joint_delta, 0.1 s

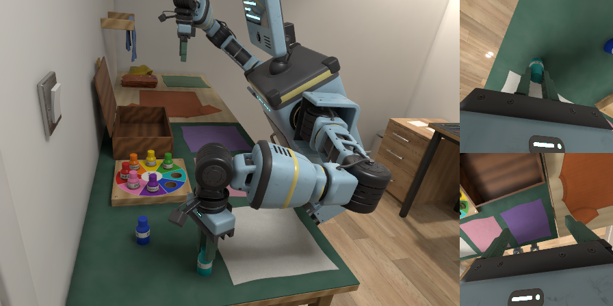R joints 160 44 -88 92 -61 114 -124, 468 -249 321, 0 0 -100, 0 -100 0, 110. L joints 124 84 -84 92 -90 97 -148, 452 568 63, 0 0 -100, 42 -91 0, 21. Torso joints 299. Base. Camera 547 1063 551, -21 -87 -44, -98 19 11

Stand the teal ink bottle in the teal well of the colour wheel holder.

R500500500500500500500500 L510498513497502522500495 B500500500
